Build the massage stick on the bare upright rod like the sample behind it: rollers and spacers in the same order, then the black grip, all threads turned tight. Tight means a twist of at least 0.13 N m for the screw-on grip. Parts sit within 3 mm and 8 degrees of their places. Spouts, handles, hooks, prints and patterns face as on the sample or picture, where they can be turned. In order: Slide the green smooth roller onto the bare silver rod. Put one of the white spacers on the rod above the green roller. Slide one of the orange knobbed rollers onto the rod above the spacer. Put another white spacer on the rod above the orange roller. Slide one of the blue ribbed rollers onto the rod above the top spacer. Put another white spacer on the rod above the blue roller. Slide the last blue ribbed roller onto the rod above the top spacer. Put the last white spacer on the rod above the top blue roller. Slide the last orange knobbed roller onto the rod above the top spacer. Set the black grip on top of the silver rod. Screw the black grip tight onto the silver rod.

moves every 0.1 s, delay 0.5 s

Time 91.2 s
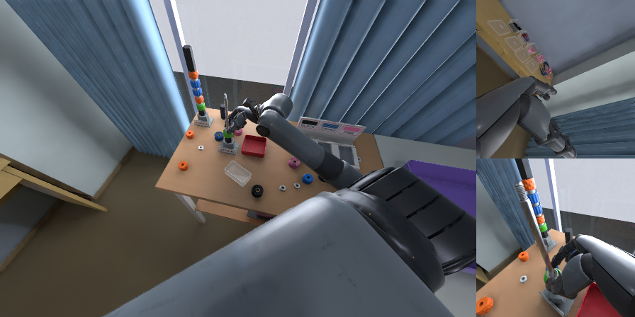C556 R491614363434573482488513598008t517529623i525562625m506544568r487541560e588605287 L358531225499501600594465502096t517513622i529394624m506393625r482393621e417603169 E473556

Lm500555474r504551488
Li500501500m500550458r505561459
Lm500527462r503541450
hold
Lm500502493
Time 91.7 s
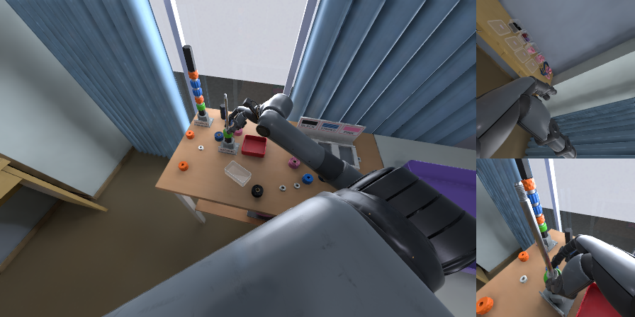C556 R491614363434573482488513598008t517529623i525562625m506544568r487541560e588605287 L358531225499501600594465502096t517513622i529394624m506399625r482395621e417603169 E473556

Lm500500495r500500494
Rt501503500i499497499m500500501r500500501 L500500501t500497501i499508502m500500496r500500496
Rt501501500i500499500m500500501 L499502507499502501500t500492502i499513502
R500499500t500499500i500501500m500500499r500500499 L498504516498503502500t500488502i499515501
